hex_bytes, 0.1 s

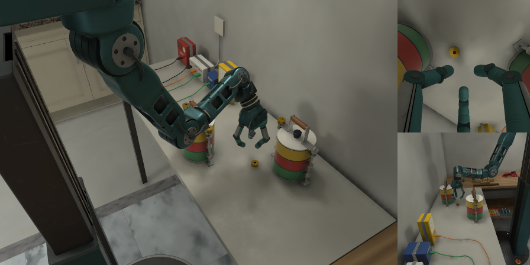R 155 759 810, 0 100 3, -77 -2 63, 40, tips 0 -28 152, 25 14 152, -25 14 152. Base. Camera 860, -2 66 75, 100 4 0

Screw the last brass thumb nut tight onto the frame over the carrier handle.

8067AA8A380F81C8AABA3800800800800800800800800800800800800
